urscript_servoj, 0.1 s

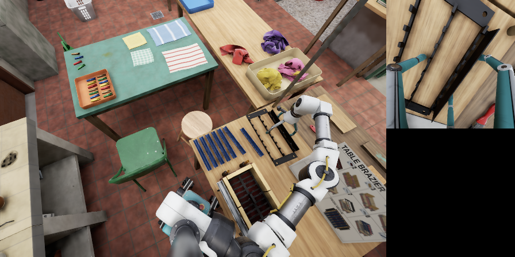R joints 94 23 -101 37 -82 83 -130, 754 -210 17, 0 0 -100, 80 -60 0, 143, tips 0 -78 200, 67 39 200, -68 39 200. Torso joints 291. Base. Camera 104 25 973, 34 22 -91, 53 -85 -1
servoj([1.6471, 0.3971, -1.7604, 0.6376, -1.4258, 1.4437, -2.2649])
rq_move(46)
set_thumb([0.000, -0.078, 0.200])
set_index([0.067, 0.039, 0.200])
set_middle([-0.068, 0.039, 0.200])
set_torso([0.291])
set_base([0.000, 0.000, 0.0000])

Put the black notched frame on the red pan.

servoj([1.6431, 0.3965, -1.7605, 0.6369, -1.4269, 1.4389, -2.2648])
set_index([0.068, 0.039, 0.200])
set_middle([-0.068, 0.039, 0.199])
set_base([0.000, 0.000, 0.0001])
